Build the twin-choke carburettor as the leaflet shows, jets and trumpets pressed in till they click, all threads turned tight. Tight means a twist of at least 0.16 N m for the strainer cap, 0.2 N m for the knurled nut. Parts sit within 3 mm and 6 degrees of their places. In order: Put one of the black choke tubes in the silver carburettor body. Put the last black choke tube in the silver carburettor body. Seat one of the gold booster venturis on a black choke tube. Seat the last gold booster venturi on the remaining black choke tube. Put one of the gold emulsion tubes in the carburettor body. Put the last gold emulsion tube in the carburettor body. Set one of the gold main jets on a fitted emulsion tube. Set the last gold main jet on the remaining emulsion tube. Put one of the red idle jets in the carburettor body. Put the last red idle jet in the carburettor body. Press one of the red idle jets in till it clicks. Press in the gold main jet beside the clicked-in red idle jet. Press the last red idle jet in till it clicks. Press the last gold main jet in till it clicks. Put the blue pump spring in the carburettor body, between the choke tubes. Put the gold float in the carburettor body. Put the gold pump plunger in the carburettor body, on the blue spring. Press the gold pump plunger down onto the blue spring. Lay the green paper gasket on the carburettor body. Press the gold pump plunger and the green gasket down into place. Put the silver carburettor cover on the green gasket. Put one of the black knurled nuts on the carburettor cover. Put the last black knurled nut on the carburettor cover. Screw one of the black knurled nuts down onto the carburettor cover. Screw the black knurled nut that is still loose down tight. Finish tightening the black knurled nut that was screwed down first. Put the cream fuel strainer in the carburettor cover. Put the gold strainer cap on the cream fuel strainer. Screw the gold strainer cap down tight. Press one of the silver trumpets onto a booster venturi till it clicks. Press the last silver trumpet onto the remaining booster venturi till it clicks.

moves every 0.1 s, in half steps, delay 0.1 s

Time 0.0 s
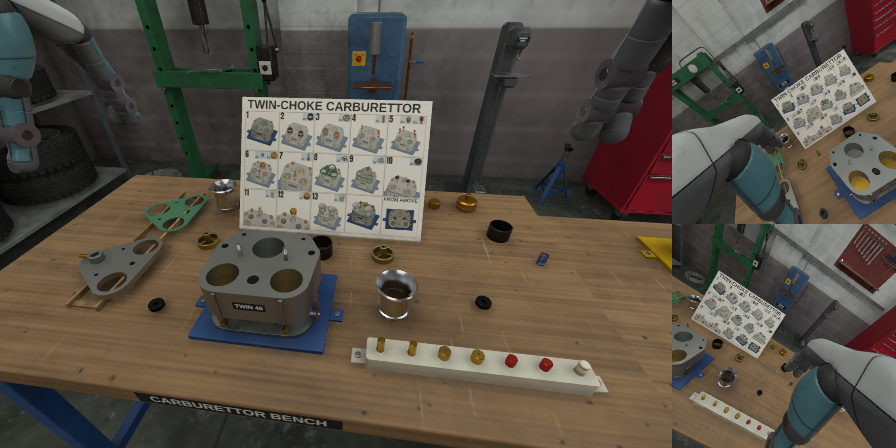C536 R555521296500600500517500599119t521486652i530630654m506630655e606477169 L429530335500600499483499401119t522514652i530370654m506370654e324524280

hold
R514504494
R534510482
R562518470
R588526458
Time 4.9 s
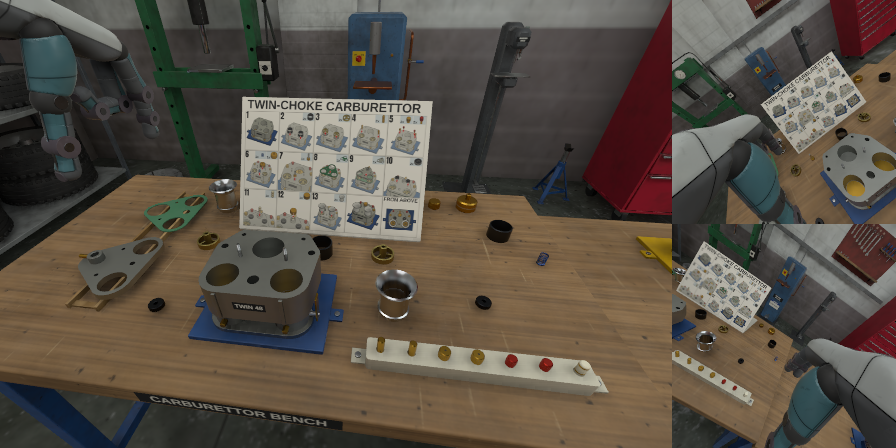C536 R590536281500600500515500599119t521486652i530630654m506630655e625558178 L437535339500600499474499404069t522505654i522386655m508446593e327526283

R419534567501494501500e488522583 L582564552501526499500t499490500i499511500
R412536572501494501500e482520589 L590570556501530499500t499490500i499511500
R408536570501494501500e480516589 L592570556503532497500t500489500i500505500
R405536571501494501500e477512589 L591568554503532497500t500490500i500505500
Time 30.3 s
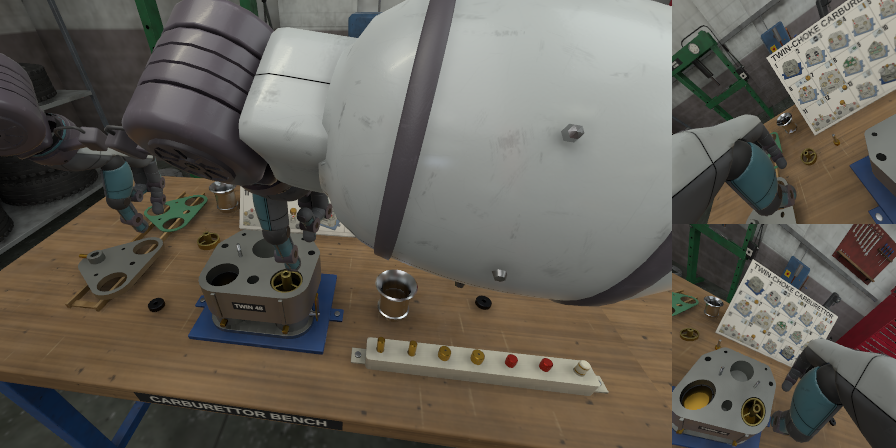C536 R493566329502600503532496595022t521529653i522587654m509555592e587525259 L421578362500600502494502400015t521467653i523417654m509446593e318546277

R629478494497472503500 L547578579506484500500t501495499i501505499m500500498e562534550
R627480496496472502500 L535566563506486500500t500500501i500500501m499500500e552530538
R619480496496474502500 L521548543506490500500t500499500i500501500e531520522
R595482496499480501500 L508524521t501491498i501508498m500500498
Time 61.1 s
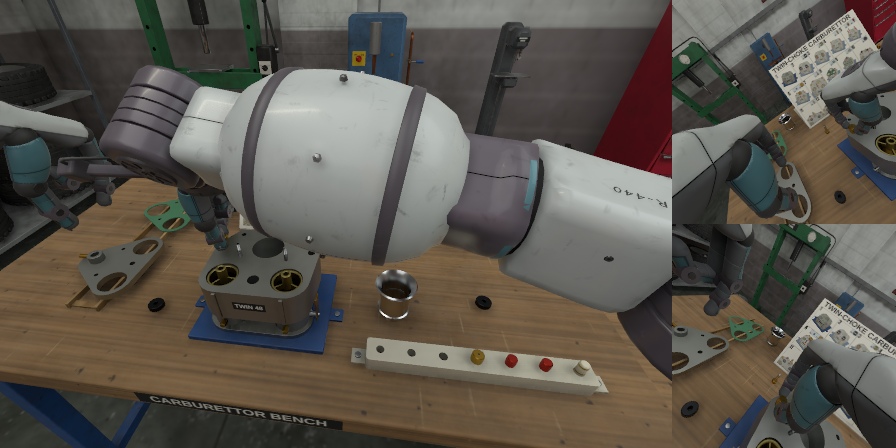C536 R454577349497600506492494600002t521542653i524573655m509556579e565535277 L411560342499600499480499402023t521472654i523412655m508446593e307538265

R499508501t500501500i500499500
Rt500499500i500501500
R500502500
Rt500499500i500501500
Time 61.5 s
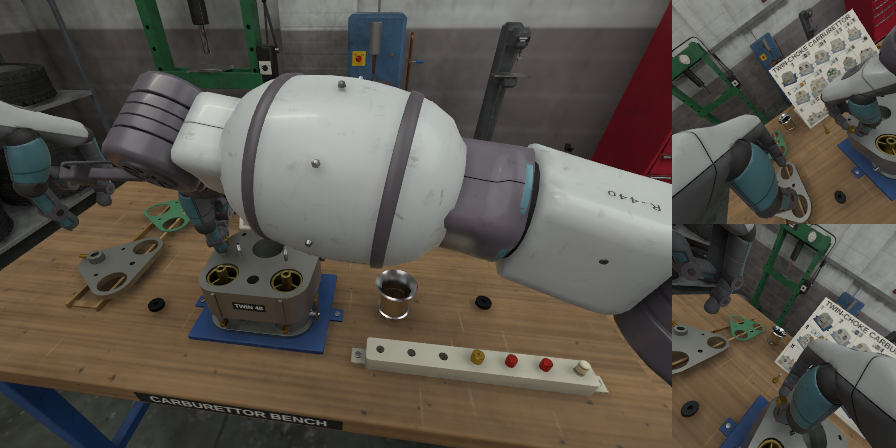C536 R454578349497600506492494600004t521540653i524574655m509556579e565535277 L411560342499600499480499402023t521472654i523412655m508446593e307538265

Rt500499500
Rt500495500i499505500m500500501
Rt500494500i499506499m500500502
Rt500496500m500499509
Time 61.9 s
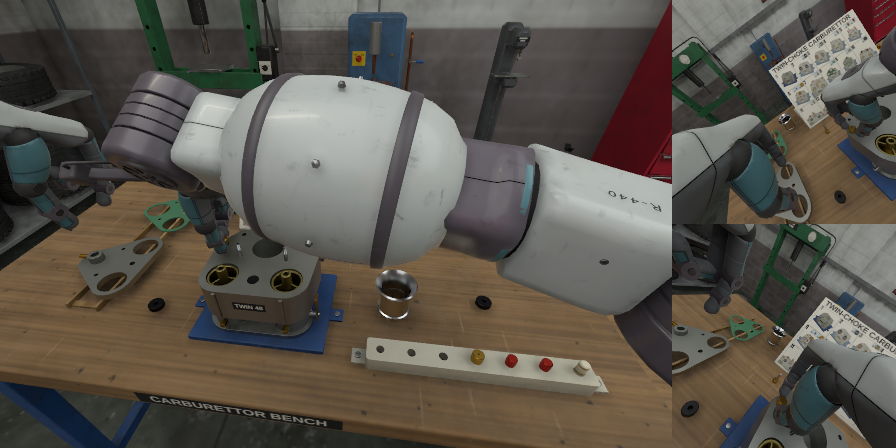C536 R454578349497600506492494600008t521538653i523577655m509556579e565535277 L411560342499600499480499402023t521472654i523412655m508446593e307538265

Ri500503500m500499506
R500496500m499499509
R500476500m499500506
R501456499500502500500m499500506e496468499
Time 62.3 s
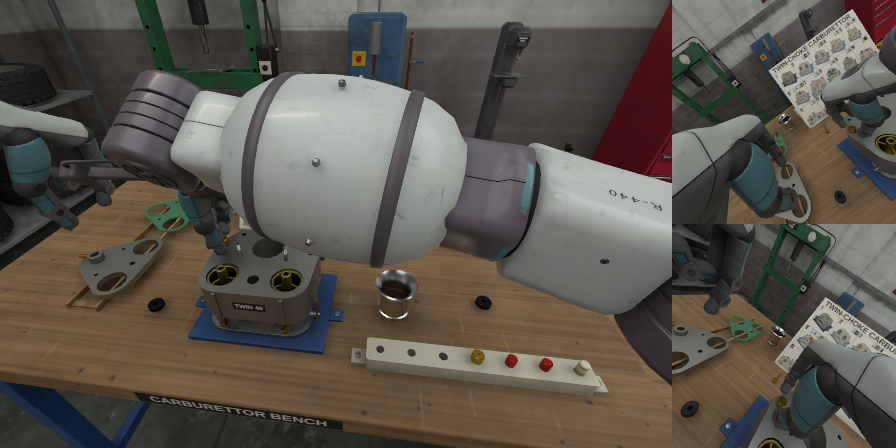C536 R454577349497600506493494600013t521535653i523581655m509554588e565535277 L411560342499600499480499402023t521472654i523412655m508446593e307538265

R508450497500506500500
R521460489499508499500m500500502
R553476477499512499500
R580488464500516500500e563492460
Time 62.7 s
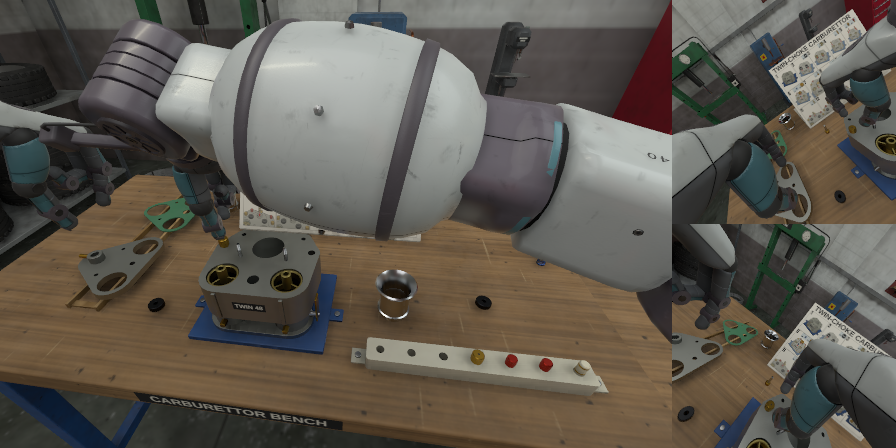C536 R457568348497600505497494600013t521535653i523581655m508554592e566530276 L410560342499600499480499402023t521472654i523412655m508446593e307538265

R601496456500518500500e576494447
R611500451499518499500e580500440
R612504450499518499500e584506433
R612508450499518499500e580506429
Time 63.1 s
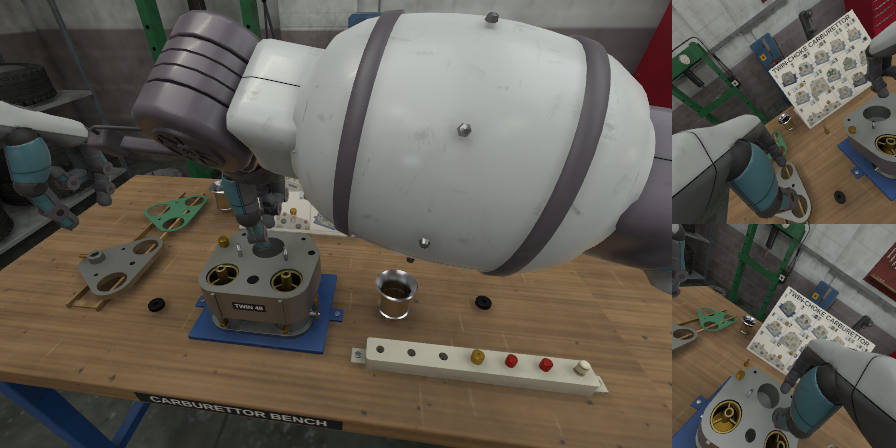C536 R478567338498600506510494599013t521535653i523581655m508554593e581529265 L411560342500600499480499402023t521472654i523412655m508446593e307538265

R612514450499518499500e579510423
R612520450497520497500e575514422
R612530450497520497500e570516418
R609534453499518499500e567518413
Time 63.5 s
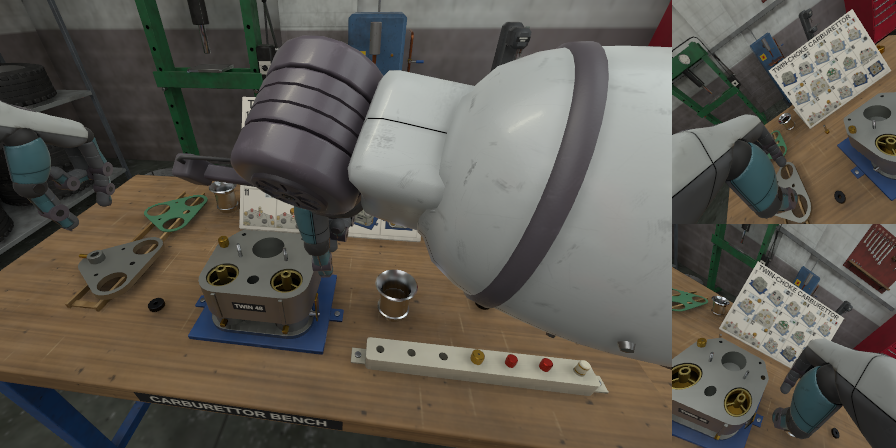C536 R502571327499600506523494597013t521535653i523581655m508554593e598532249 L411560342500600499480499402023t521472654i523412655m508446593e307538265

R608540451499518499500e560522412
R606542453499518499500e553524411
R606542453499520499500e553522405
R605542454500520497500e548522404
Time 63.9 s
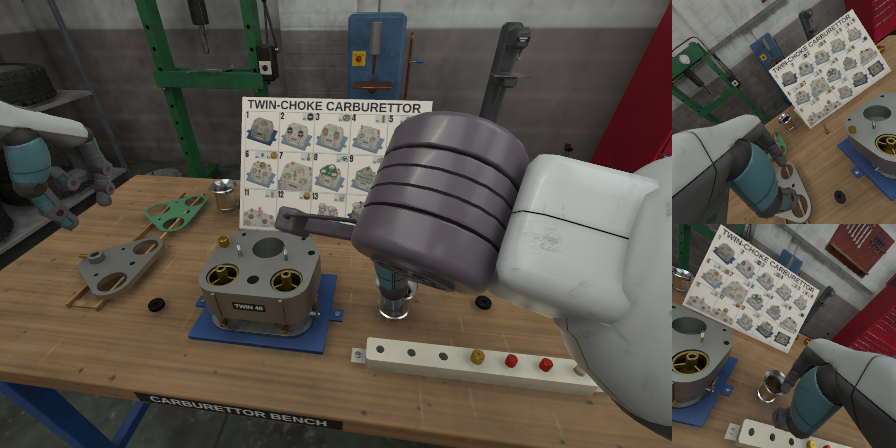C536 R525579317500600506536494593013t521535653i523581655m508554593e611536230 L411560342500600499480499402023t521472654i523412655m508446593e307538265

R601546453498518496500e540522407
R593540459499516499500
R572538468499514499500
R547530477499510499500
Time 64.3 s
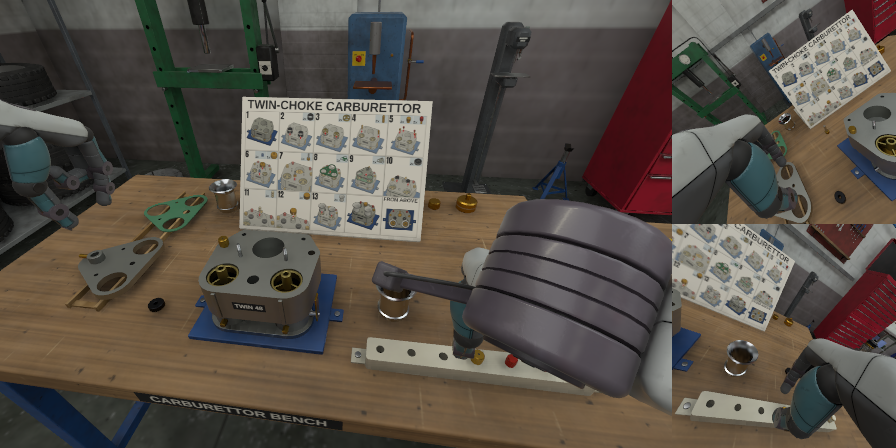C536 R545588308502600505548494588013t521535653i523581655m508554593e620541209 L411560342500600499480499402023t521472654i523412655m508446593e307538265

R521516492
R506506500
hold
R499500499
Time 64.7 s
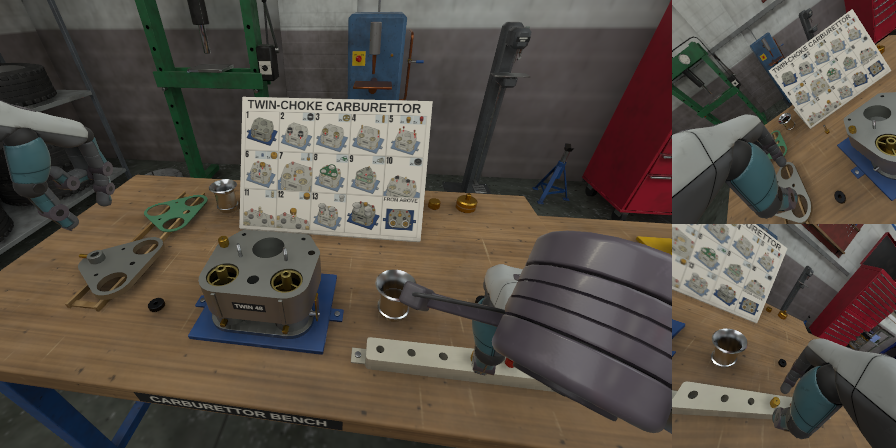C536 R550591306503600505550494586013t521535653i523581655m508554593e622542203 L410560342499600499480499402023t521472654i523412655m508446593e307538265

hold
hold
R505510510
R510522519501502501500
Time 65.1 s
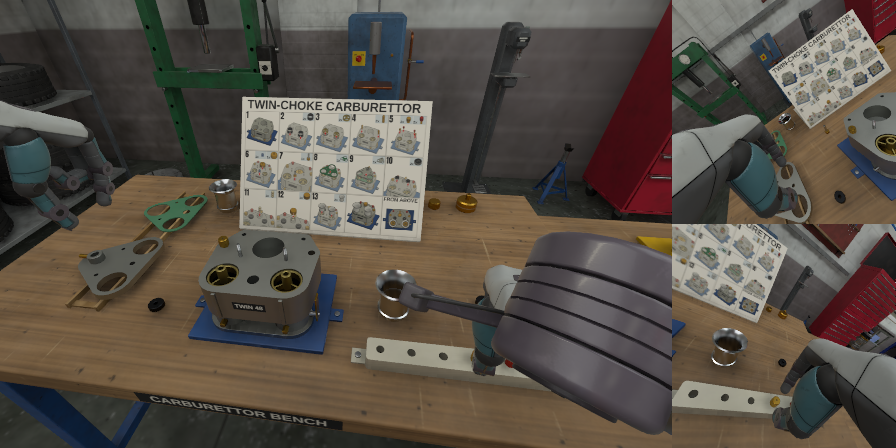C536 R550591306503600505550494586013t521535653i523581655m508554593e622542203 L411560342499600499480499402023t521472654i523412655m508446593e307538265

R508532515
R503534505t501501500i500498500
R500522500t500504500i500495500
R501510499i500495500
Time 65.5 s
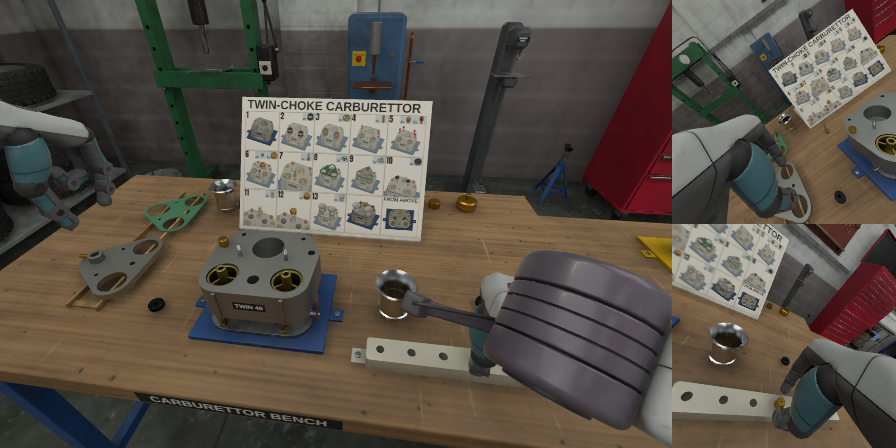C536 R551598308502600505551495586012t521535653i523580655m508554593e621545204 L411560342499600499480499402023t521472654i523412655m508446593e307538265

Rt500504500i500494500
R500502500t500504500i501494500
Ri501494500
R500502500t500504500
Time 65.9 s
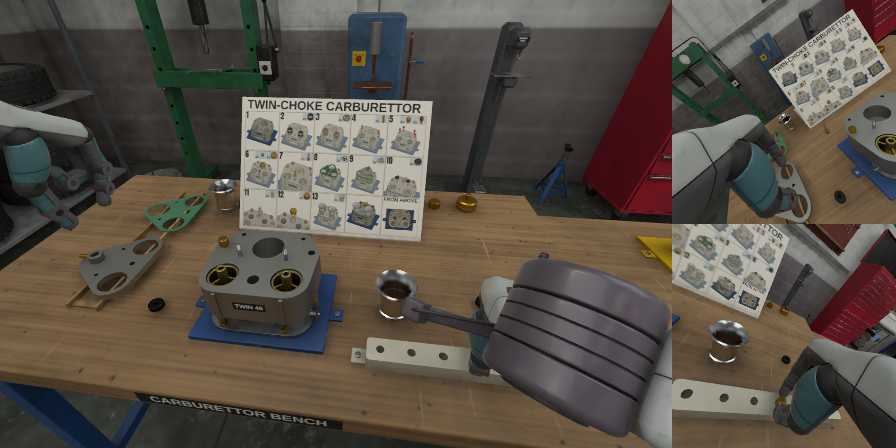C536 R551598308502600505551494586004t521540653i524574655m508554593e622545203 L411560342499600499480499402023t521472654i523412655m508446593e307538265

Rt501503499i501496498m500500499
Rt501507498i501492497m500500496
Rt502511497i502488496
Rt501511497m500500496
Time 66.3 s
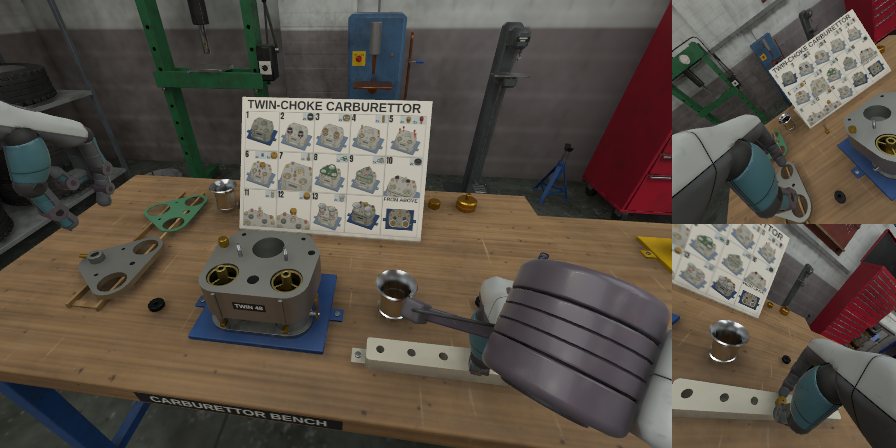C536 R551598308502600505551494586002t521540653i524572655m508555590e622545203 L411560342499600499480499402023t521472654i523412655m508446593e307538265

R500496500m500500496
R500476500500498500500t501511497m500500496e499486501
R497452503500496500500m500500496e500476500
R488440508500494500500
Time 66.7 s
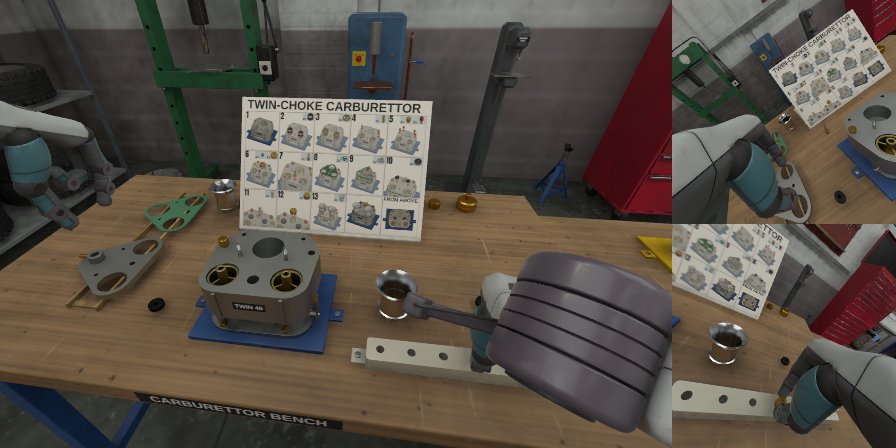C536 R551595308502600505550494586002t521541653i525572655m508555586e622544203 L411560342499600499480499402023t521472654i523412655m508446593e307538265

R471438517500490500500m500500496
R442446534499486499500
R417448551500484500500m500500496e467474591
R400452561500484500500
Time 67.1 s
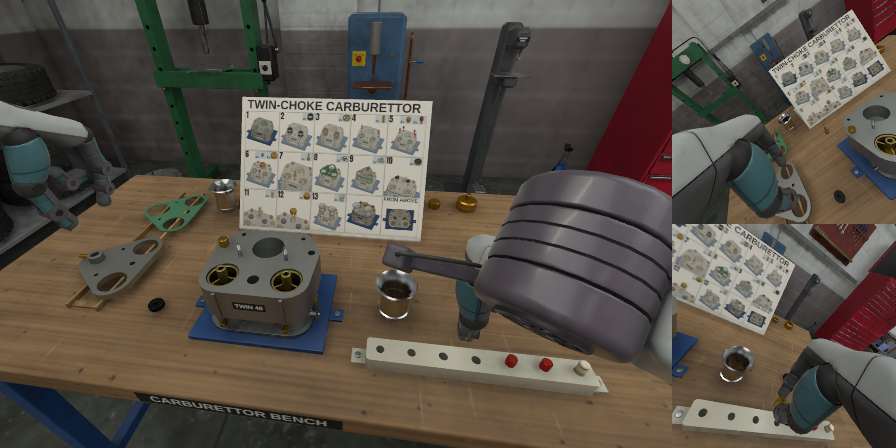C536 R542583313502600505543494590002t521541653i525572655m508555582e620540210 L411560342499600499480499402023t521472654i523412655m508446593e307538265

R396456563500484500500m500501498
R394458561500482500500e445478604
R397460561500482500500e438476600
R396460563501484501500e436474593
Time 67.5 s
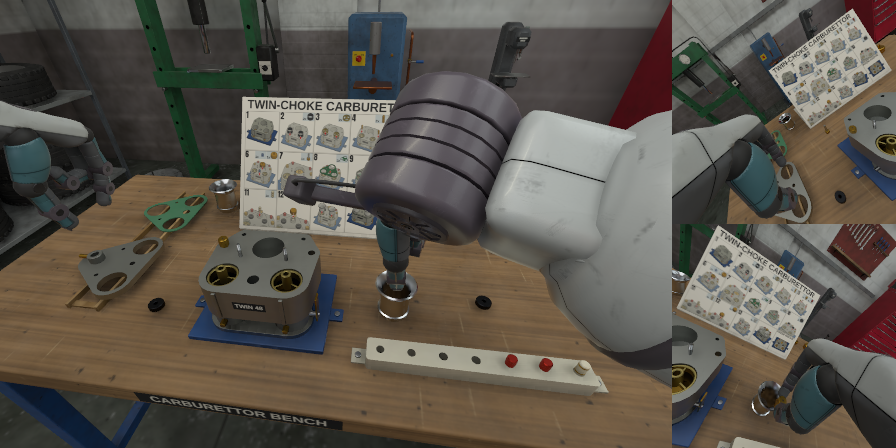C536 R520573327502600505531495595002t521541653i525572655m508556579e609535233 L411560342499600499480499402023t521472654i523412655m508446593e307538265

R396462563501484501500e433476587
R403466558503484500500e435476576
R415474550503486500500
R438496536501488501500
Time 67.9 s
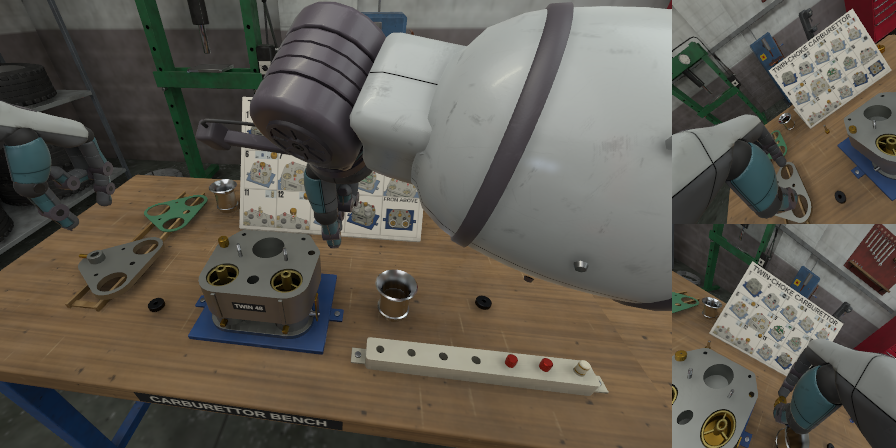C536 R499566340501600505520494598002t521541653i525572655m508556579e595529252 L410560343499600499480499402023t521472654i523412655m508446593e307538265

R460518524501490501500
R481538512501492501500
R493546505501492501500
R499532501t502511497
